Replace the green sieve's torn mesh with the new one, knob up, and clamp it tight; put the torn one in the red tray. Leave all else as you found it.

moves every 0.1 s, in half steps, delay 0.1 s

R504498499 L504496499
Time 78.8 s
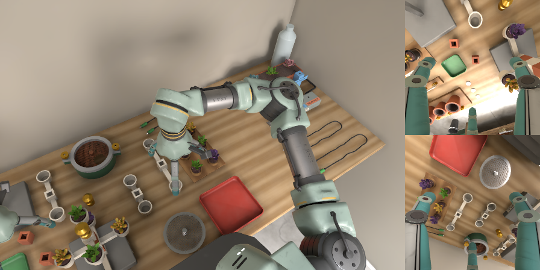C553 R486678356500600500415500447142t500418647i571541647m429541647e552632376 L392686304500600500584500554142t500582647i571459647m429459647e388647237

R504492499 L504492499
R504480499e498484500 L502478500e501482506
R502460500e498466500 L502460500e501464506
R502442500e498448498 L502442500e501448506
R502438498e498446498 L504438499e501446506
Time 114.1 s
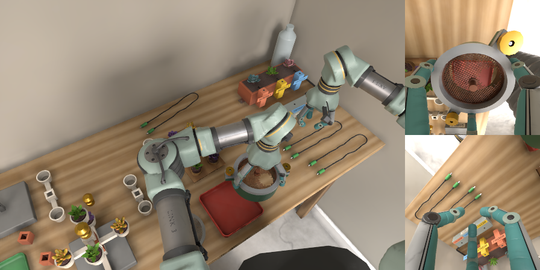C553 R593683402499600500423500563033t500475647i521512646m479512646e638630347 L546692359500600500591500458137t500578647i565461647m436461648e480643334

Lt503479504i464518503 B503490508
Lt503479504 B503491507
Lt503480504 B503492506
Lt503480504i465517503 B502493505
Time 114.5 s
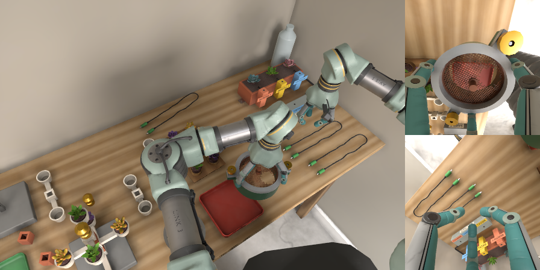C553 R593683404499600500421500562033t500475647i521512646m479512646e640630351 L547692360500600500592500460137t500578647i565461647m436461648e482643334

Lt503480504 B502493505
Lt503480504 B501495504
Lt503480504i464518503 B501496503
Lt503480504
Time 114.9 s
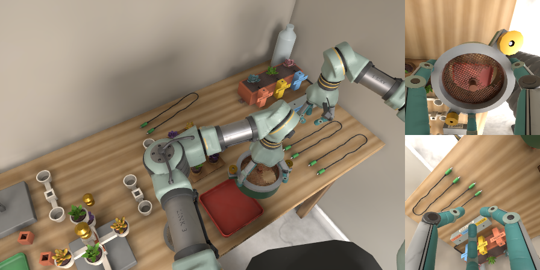C553 R594683406499600500421500561033t500475647i521512646m479512646e641630353 L548692361500600500592500461137t500578647i565461647m436461648e483643334

Lt503480504
Lt503480504 B500499501
Lt503480504 B501498502
Lt503480504 B501496503
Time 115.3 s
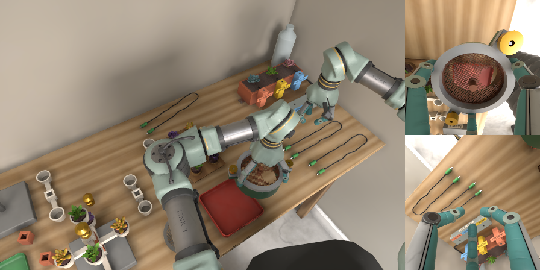C553 R593682406499600500420500561033t500475647i521512646m479512646e641630353 L548692361500600500592500462137t500578647i565461647m436461648e484643334

Lt503480504 B502495504
Lt503480504i464517503 B502493505
Lt503480504 B503492506
Lt503480504 B503491506
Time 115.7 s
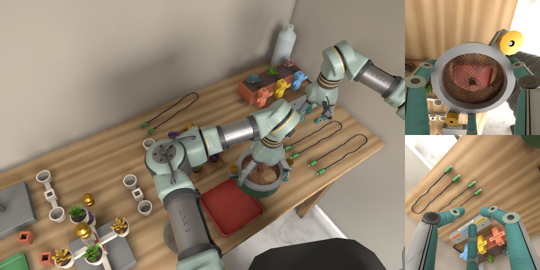C553 R594683407499600500420500560033t500475647i521512646m479512646e642630355 L549692362500600500593500463137t500578647i565461647m436461648e484643334

Lt503480504 B503491507
Lt503480504 B503490508
Lt503480504 B503489508
Lt503480504m535519503 B503489508
